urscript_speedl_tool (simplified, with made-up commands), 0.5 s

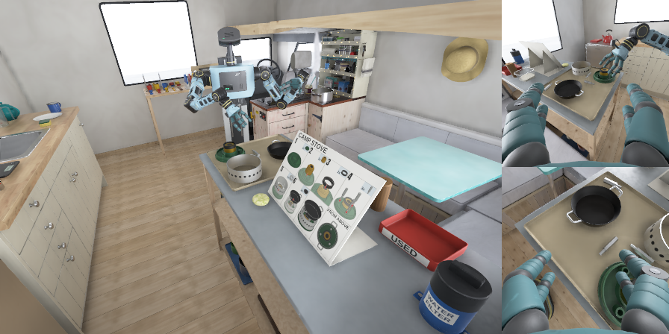R -69 490 1331, 60 77 -23, -31 -5 -95, 94, tips 19 -55 131, 19 55 131, -19 55 131, -19 -55 131. L 228 362 1570, -52 23 -82, -84 6 54, 112, tips 19 66 131, 19 -66 131, -19 -66 131, -19 66 131. Base. Camera 637, -3 51 86, 100 6 0

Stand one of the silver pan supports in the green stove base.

right: speedl(in_tool([0.000, 0.004, 0.003, 0.00, 0.00, 0.00]), a=5)
right: rq_move(38)
right: set_thumb([0.000, 0.000, 0.000])
right: set_index([0.000, 0.000, 0.000])
right: set_middle([0.000, 0.000, 0.000])
right: set_ring([0.000, 0.000, 0.000])
left: speedl(in_tool([-0.001, -0.003, 0.004, 0.00, 0.00, 0.00]), a=5)
left: rq_move(0)
left: set_thumb([0.000, 0.000, 0.000])
left: set_index([0.000, 0.000, 0.000])
left: set_middle([0.000, 0.000, 0.000])
left: set_ring([0.000, 0.000, 0.000])
set_base([0.218, -0.002, -0.096])
